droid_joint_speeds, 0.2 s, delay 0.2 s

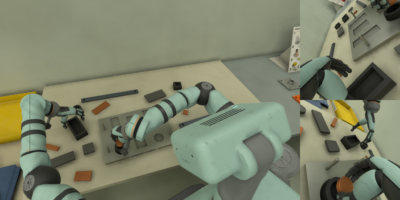R joints 105 24 -75 103 86 -95 108, 463 124 928, 0 0 -100, 91 42 0, 30, tips 13 18 104, 18 61 105, 3 61 105. L joints 81 49 -38 46 133 -106 -34, 658 274 918, 0 0 -100, -21 98 0, 67, tips 12 1 104, 18 -79 105, 3 -79 105. Torso joints 171. Base. Camera 76 205 1583, 60 -34 -72, -46 -89 3

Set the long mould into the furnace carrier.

[-0.06, -0.02, -0.04, 0.00, -0.09, 0.03, 0.01, 0.82, 0.000, 0.000, 0.000, 0.000, 0.000, 0.000, 0.000, 0.000, 0.000, -0.12, -0.05, 0.02, -0.02, -0.10, 0.12, -0.14, 0.16, 0.000, 0.000, 0.000, 0.000, 0.000, 0.000, 0.000, 0.000, 0.000, 0.000, 0.000, 0.000, 0.00]
